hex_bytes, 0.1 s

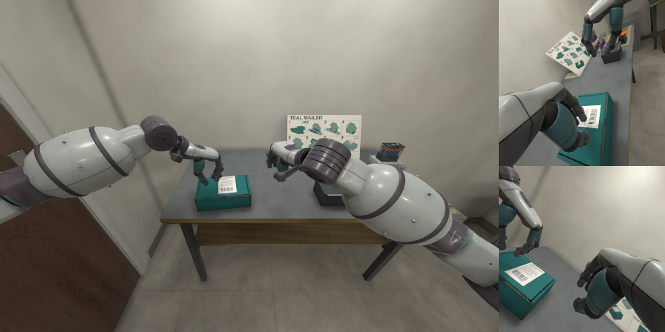R 93 357 499, -12 91 40, -26 -42 87, 25, tips 21 35 153, 30 80 155, 6 81 155. L -150 406 504, 2 100 3, -74 3 -67, 22, tips 21 -37 153, 30 -79 155, 6 -79 154. Base. Head 0 34. Camera 559, 0 57 83, 100 0 0

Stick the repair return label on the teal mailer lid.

800800800800800800CA780080080080080080080080080078E8A57CF8137E8725D1F800800800800800800800800800800800800800800
